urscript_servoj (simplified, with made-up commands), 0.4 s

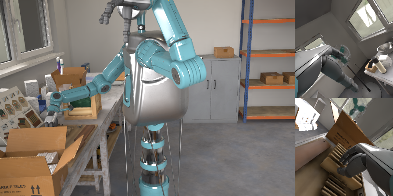R joints 40 14 -38 61 78 -57 -66, 521 -48 79, 7 25 -97, 26 93 26, 17, tips 15 31 124, 24 63 125, 7 63 125. L joints -47 76 128 127 65 -115 38, 215 564 631, 40 32 -86, -57 -64 -51, 96, tips 15 12 123, 21 -106 124, 4 -106 125. Torso joints 409. Base. Camera 296 1397 666, -19 -94 -27, -98 20 -3
right: servoj([0.6983, 0.2488, -0.6680, 1.0727, 1.3591, -0.9913, -1.1521])
right: rq_move(209)
right: set_thumb([0.015, 0.031, 0.124])
right: set_index([0.024, 0.063, 0.125])
right: set_middle([0.007, 0.063, 0.125])
left: servoj([-0.8160, 1.3333, 2.2273, 2.2154, 1.1280, -2.0113, 0.6653])
left: rq_move(0)
left: set_thumb([0.015, 0.012, 0.123])
left: set_index([0.021, -0.106, 0.124])
left: set_middle([0.004, -0.106, 0.125])
set_torso([0.409])
set_base([0.000, 0.000, 0.0000])

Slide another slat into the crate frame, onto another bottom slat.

right: servoj([0.7002, 0.2221, -0.6610, 0.9968, 1.3752, -0.9758, -1.2186])
